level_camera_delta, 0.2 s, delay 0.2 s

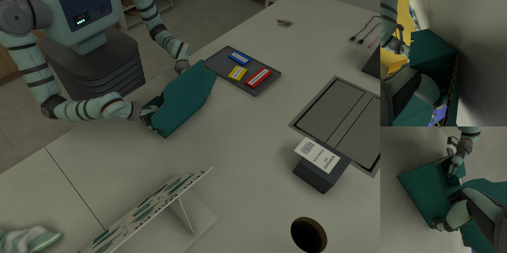R -128 683 535, 40 88 -24, 67 -11 74, 36, tips 13 18 104, 17 66 105, 4 66 105. L -14 695 688, 63 58 -51, 63 -1 78, 0, tips 17 -31 91, 16 -42 92, 6 -38 53. Base. Camera 1470, -2 79 61, 100 3 0

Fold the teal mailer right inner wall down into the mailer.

R498508497494500505477t501507499i500492499m500495500 L500507500496501496500t500484490i503515488m500500500 B500500500
